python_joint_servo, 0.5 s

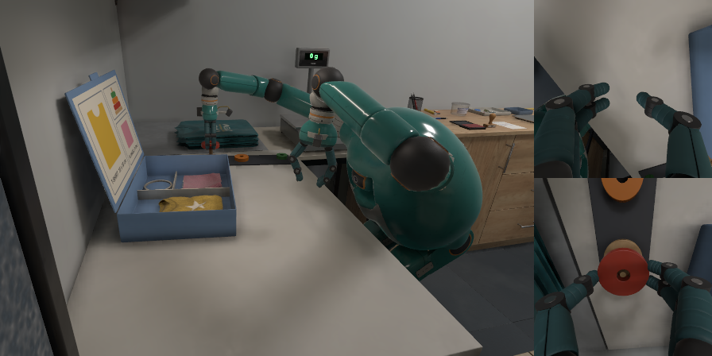R joints 132 80 -79 78 102 -100 -58, 607 -346 837, 1 0 -100, 7 100 0, 60, tips 0 -39 145, 12 38 146, -12 37 147. L joints 138 78 -60 124 -62 105 55, 409 170 901, 9 1 -100, 88 -47 7, 35, tips 0 27 145, 12 -26 146, -12 -26 146. Torso joints 225. Base. Camera 732 903 1243, -25 -88 -40, -97 26 4
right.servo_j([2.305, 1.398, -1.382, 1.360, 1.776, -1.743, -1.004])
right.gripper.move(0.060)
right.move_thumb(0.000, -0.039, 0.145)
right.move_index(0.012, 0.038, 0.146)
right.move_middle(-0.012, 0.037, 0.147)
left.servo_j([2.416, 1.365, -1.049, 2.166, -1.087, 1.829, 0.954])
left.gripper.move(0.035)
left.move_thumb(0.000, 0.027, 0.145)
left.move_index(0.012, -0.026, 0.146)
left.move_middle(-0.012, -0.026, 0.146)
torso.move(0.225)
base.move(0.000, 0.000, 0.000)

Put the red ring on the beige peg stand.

right.servo_j([2.278, 1.406, -1.381, 1.381, 1.771, -1.716, -0.999])
right.gripper.move(0.045)
right.move_thumb(0.000, -0.026, 0.143)
right.move_index(0.012, 0.025, 0.144)
right.move_middle(-0.012, 0.026, 0.145)
left.move_thumb(0.000, 0.028, 0.145)
